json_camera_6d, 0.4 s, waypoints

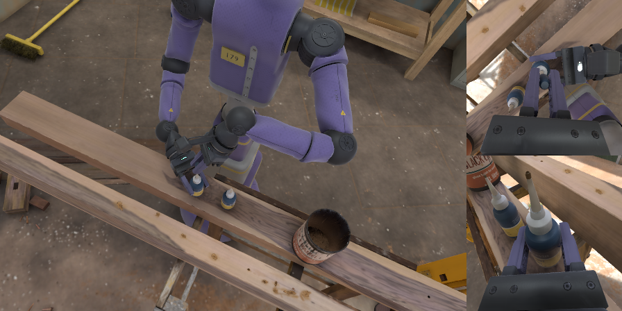R -95 84 887, 50 85 -18, -83 42 -36, 35. L -88 25 796, -58 54 61, -31 -84 45, 11. Camera 1760, 12 -50 -86
{"right": {"position": [-0.095, 0.084, 0.887], "rotation": [0.231, -0.333, -0.914, -0.834, 0.416, -0.362], "gripper": 0.035}, "left": {"position": [-0.088, 0.025, 0.796], "rotation": [-0.755, -0.070, -0.652, -0.308, -0.840, 0.447], "gripper": 0.011}}

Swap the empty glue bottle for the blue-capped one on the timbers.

{"right": {"position": [-0.179, 0.105, 0.814], "rotation": [0.192, -0.315, -0.930, -0.926, 0.255, -0.278], "gripper": 0.026}, "left": {"position": [-0.096, 0.040, 0.865], "rotation": [-0.756, -0.076, -0.650, -0.300, -0.842, 0.448], "gripper": 0.000}}
